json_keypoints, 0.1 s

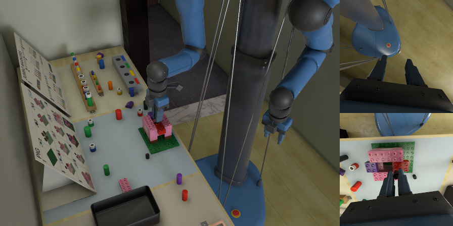R 270 -198 131, 0 -2 -100, 38 93 -1, 14. L 73 217 108, -19 1 -98, 9 100 -1, 46. Base. Camera 1059 440 1056, -60 -44 -67, -59 81 0
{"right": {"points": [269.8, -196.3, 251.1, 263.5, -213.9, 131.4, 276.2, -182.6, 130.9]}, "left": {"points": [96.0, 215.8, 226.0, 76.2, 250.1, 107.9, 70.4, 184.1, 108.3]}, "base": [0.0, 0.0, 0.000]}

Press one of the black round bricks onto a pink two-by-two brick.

{"right": {"points": [256.7, -178.8, 244.9, 254.0, -188.9, 125.0, 259.9, -169.6, 124.9]}, "left": {"points": [96.2, 215.8, 225.9, 76.4, 250.1, 107.9, 70.6, 184.1, 108.3]}, "base": [0.0, 0.1, 0.000]}
